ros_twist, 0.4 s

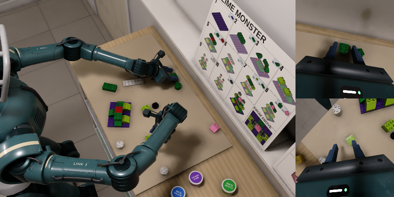R 489 -222 87, -36 21 -91, 49 87 1, 44. L 731 44 46, 77 -5 -64, -5 -100 1, 44. Base. Camera 241 -759 1242, 23 51 -83, 89 -45 -4

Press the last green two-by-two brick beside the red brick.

right_twist: {linear: {x: 0.000, y: 0.000, z: 0.000}, angular: {x: 0.00, y: 0.00, z: 0.00}}
right_gripper: {position: 0.044}
left_twist: {linear: {x: 0.000, y: 0.000, z: -0.027}, angular: {x: 0.00, y: 0.00, z: 0.00}}
left_gripper: {position: 0.018}
cmd_vel: {linear: {x: 0.000, y: 0.000}, angular: {z: 0.000}}
